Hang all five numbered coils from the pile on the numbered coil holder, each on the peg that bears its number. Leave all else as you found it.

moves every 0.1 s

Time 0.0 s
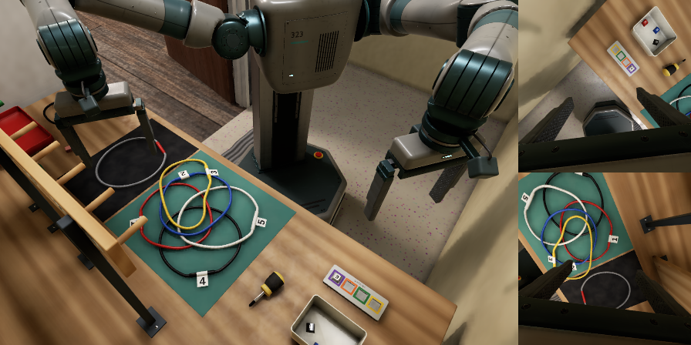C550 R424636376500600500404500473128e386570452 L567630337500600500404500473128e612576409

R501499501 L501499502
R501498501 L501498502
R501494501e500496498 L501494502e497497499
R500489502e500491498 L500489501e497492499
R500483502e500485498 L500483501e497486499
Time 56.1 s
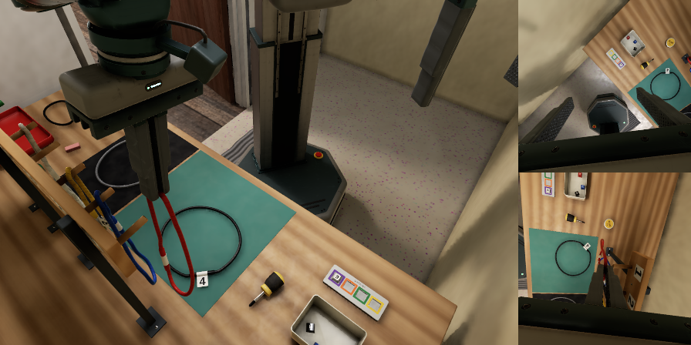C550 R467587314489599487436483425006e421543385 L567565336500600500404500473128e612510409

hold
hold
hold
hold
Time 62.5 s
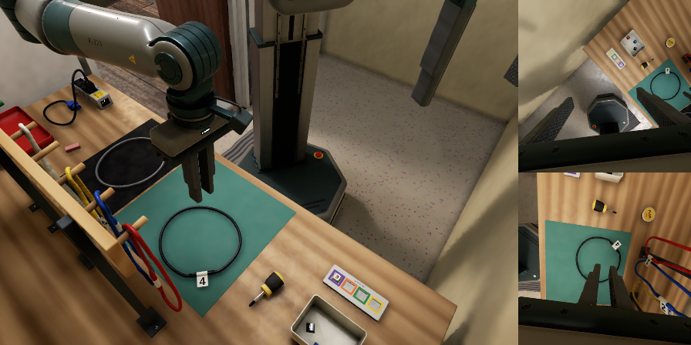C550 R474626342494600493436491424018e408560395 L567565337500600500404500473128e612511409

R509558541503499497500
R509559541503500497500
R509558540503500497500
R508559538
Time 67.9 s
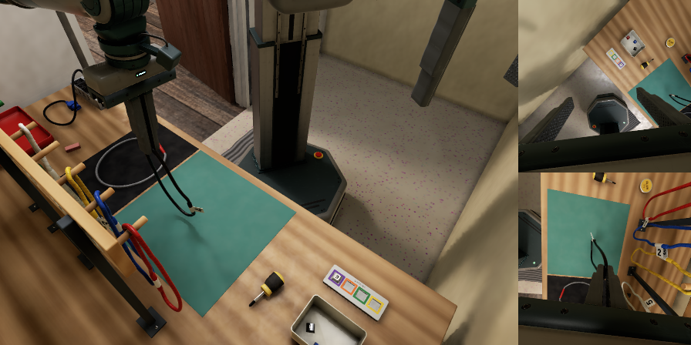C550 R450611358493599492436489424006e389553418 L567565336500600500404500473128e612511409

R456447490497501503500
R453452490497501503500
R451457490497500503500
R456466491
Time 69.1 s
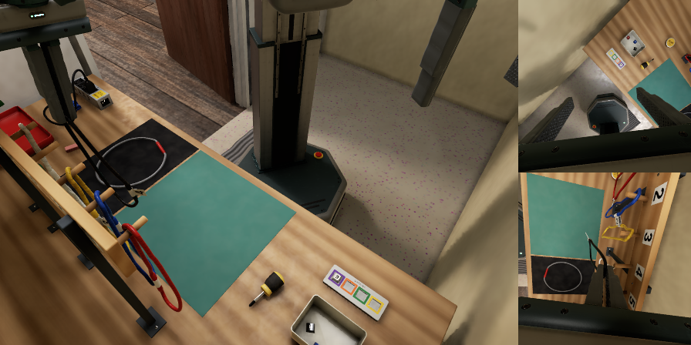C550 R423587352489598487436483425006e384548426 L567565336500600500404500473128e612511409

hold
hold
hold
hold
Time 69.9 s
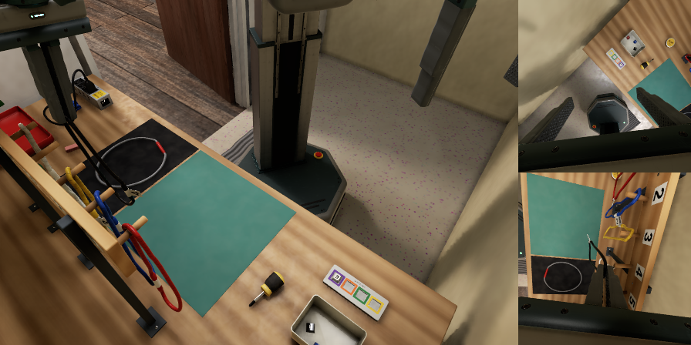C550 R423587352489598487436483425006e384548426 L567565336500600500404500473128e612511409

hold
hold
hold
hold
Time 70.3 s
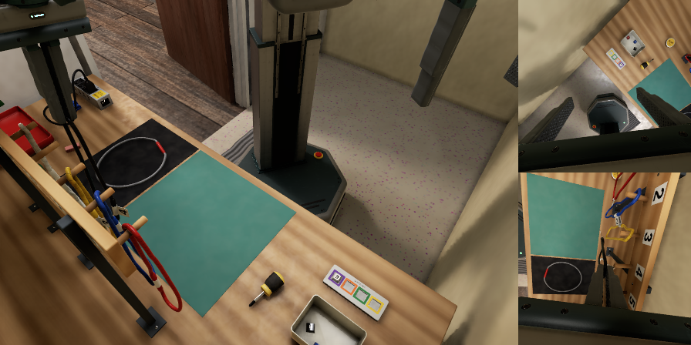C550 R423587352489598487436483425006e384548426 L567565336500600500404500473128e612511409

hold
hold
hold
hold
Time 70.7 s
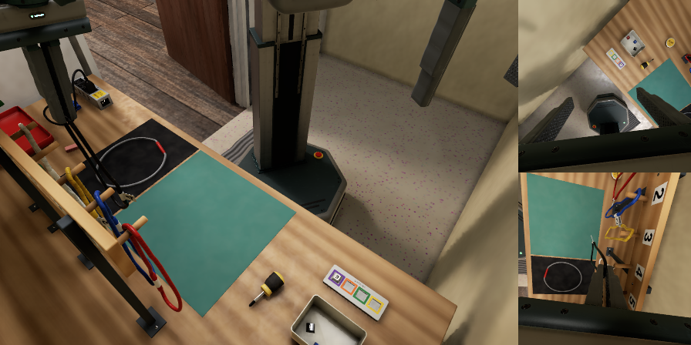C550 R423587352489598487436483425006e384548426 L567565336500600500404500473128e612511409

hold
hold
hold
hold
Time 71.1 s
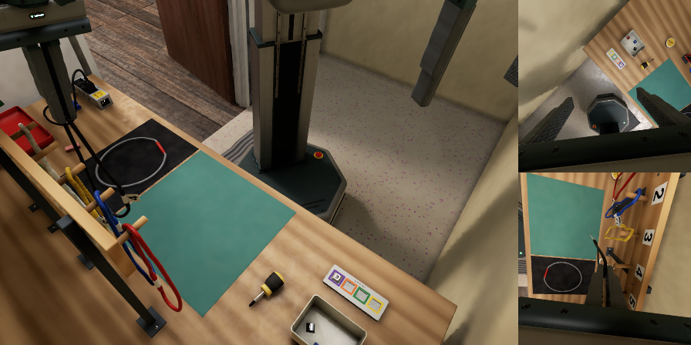C550 R423587352489598487436483425006e384548426 L567565336500600500404500473128e612511409

hold
hold
hold
hold
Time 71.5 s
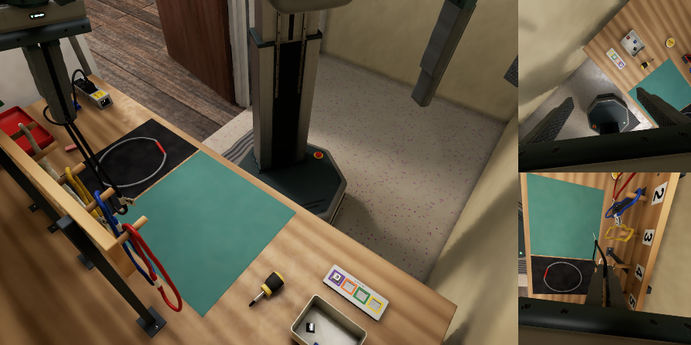C550 R423587352489598487436483425006e384548426 L567565336500600500404500473128e612511409

hold
hold
hold
hold
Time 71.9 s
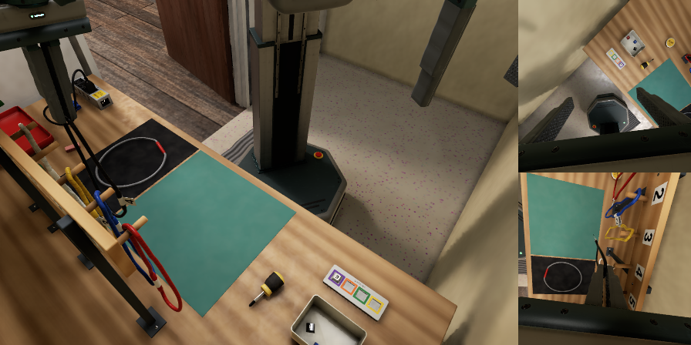C550 R423587352489598487436483425006e384548426 L567565336500600500404500473128e612511409

hold
hold
hold
hold
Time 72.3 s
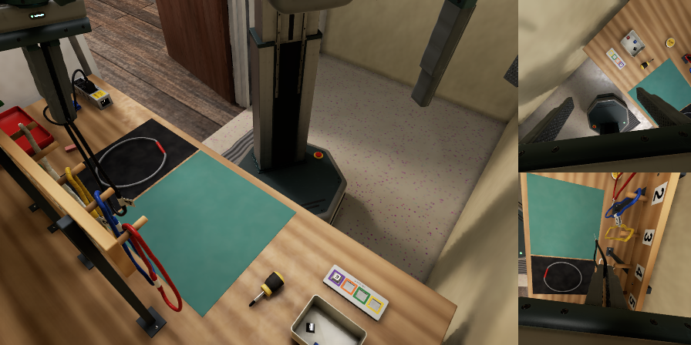C550 R423587352489598487436483425006e384548426 L567565336500600500404500473128e612511409

hold
hold
R493498493e503497497
R486499485
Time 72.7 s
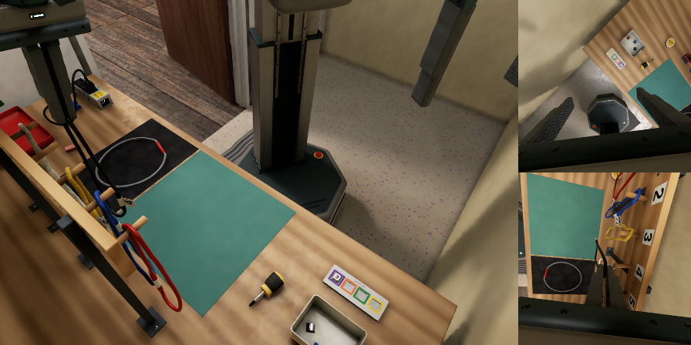C550 R423587351489598487436483425006e385548426 L567565336500600500404500473128e612511409

R480503478
R479508477
R484512481
R490514488
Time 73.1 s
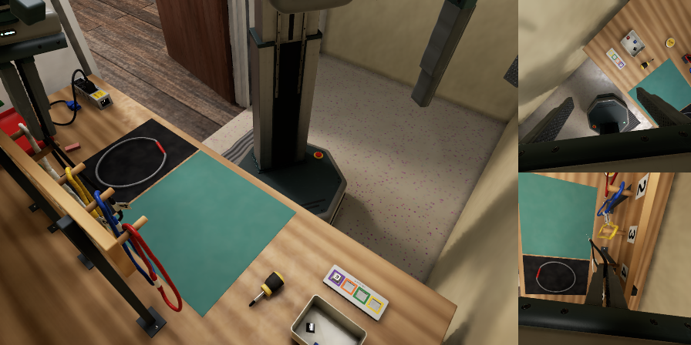C550 R416589344489599487436484425006e386548424 L567565336500600500404500473128e612511409

R495511495
hold
hold
hold
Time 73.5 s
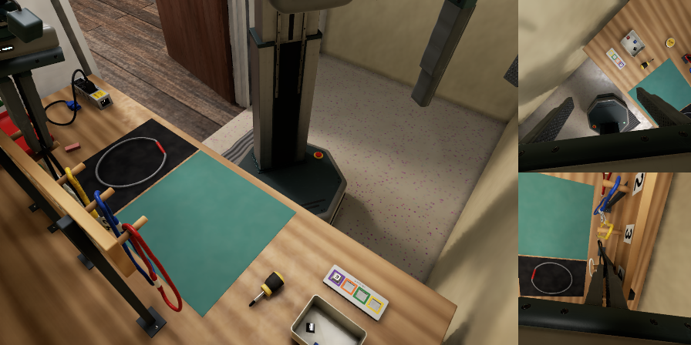C550 R415592342489598487436483425006e385549424 L567565337500600500404500473128e612510409

hold
hold
hold
hold
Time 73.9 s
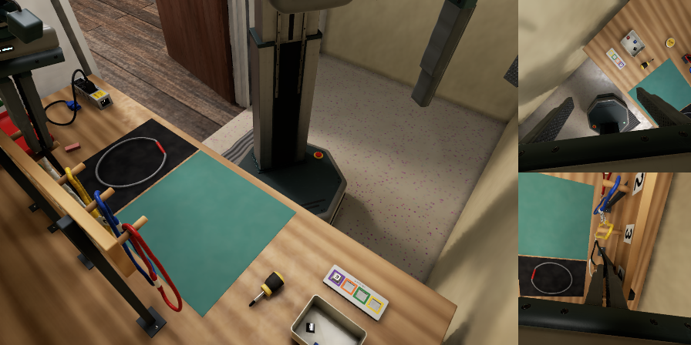C550 R415592342489598487436483425006e385549424 L567565336500600500404500473128e612510409

hold
R501499502500500500512
hold
hold
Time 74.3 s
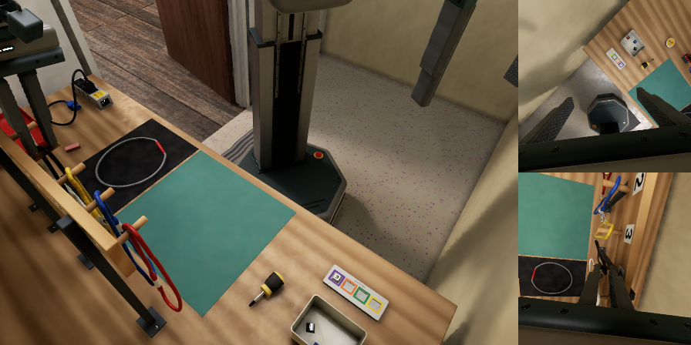C550 R415592342489599487436483425018e385549424 L567565336500600500404500473128e612510409

hold
hold
hold
hold
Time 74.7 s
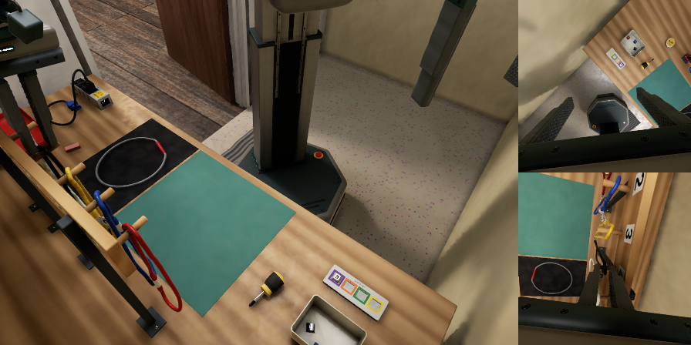C550 R415592342489599487436483425018e385549424 L567565336500600500404500473128e612510409

hold
hold
hold
hold
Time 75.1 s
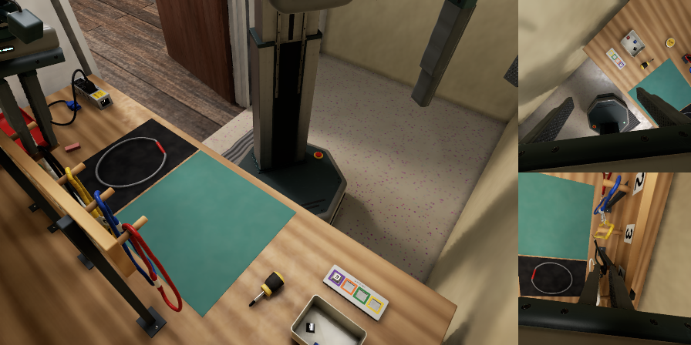C550 R415592342489599487436483425018e385549424 L567565336500600500404500473128e612510409

hold
hold
hold
hold
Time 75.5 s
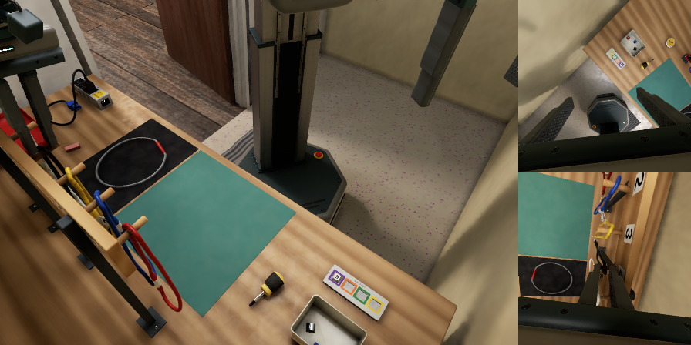C550 R415592342489599487436483425018e385549424 L567565336500600500404500473128e612510409

R504488505
R509478511
R520475524
R530479536
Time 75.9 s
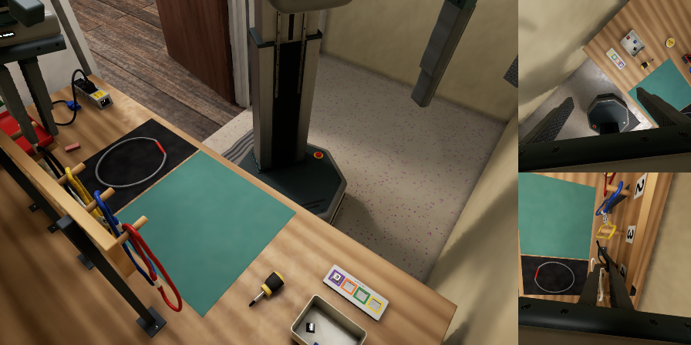C550 R417588345489599487436483425018e385548424 L567565336500600500404500473128e612510409

R537484546
R539488548
R535491542
R527493533
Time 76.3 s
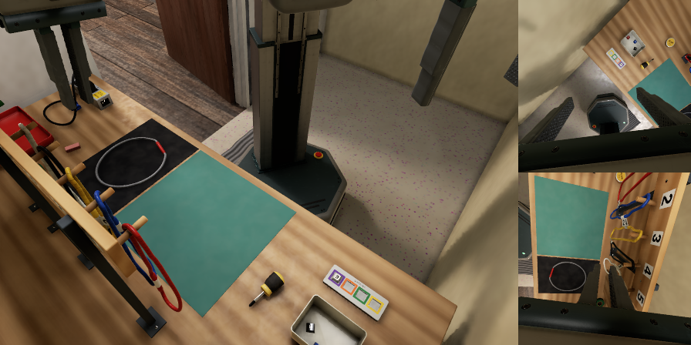C550 R429583359488598486436482425018e384547427 L567565337500600500404500473128e612510409

R517496521
hold
hold
hold
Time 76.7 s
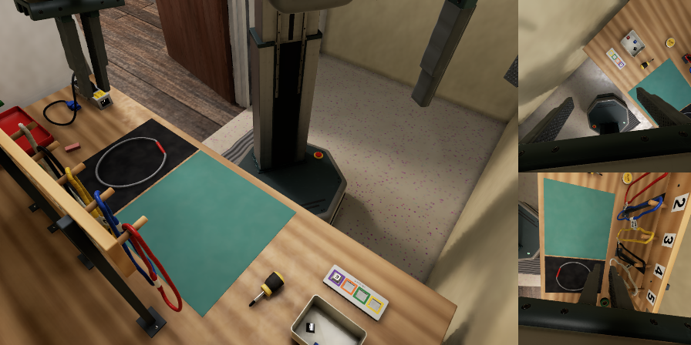C550 R433583364489598487436482425018e384547427 L567565336500600500404500473128e612511409

hold
hold
hold
hold
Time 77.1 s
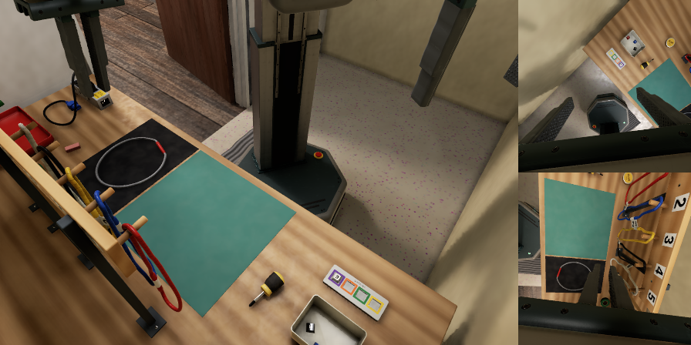C550 R433583364489599487436483425018e384547427 L567565336500600500404500473128e612511409

R502498502
hold
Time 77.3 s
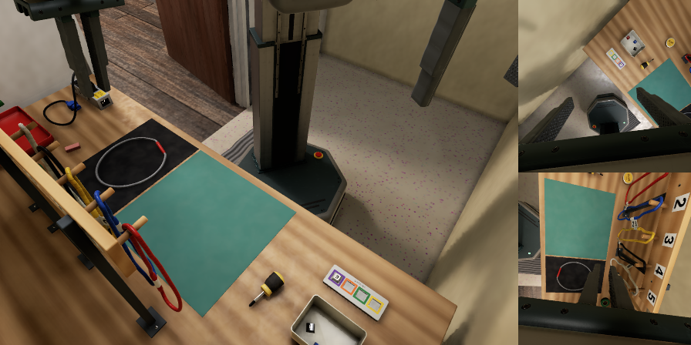C550 R433583364489599487436483425018e384547427 L567565336500600500404500473128e612511409

hold
hold
hold
hold
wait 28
done
